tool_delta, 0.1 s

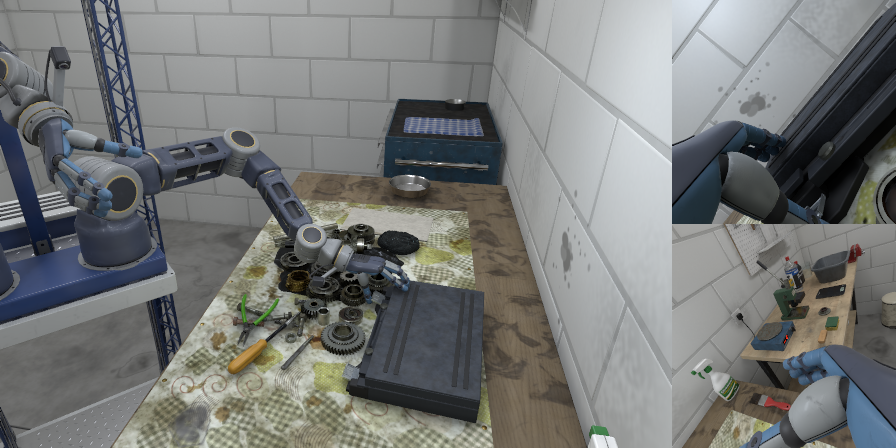R -282 234 598, 92 40 2, -8 25 -96, 81, tips 13 -10 103, 18 89 104, 3 90 105, -11 90 102. L 119 672 950, 54 83 -16, -79 56 23, 81, tips 13 11 103, 18 -87 105, 3 -87 105, -11 -88 102. Camera 717, 0 46 89, 100 0 0

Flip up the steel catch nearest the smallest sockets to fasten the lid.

R500500500 L497488504486499500499t500498501i500499500m500500500r500501500
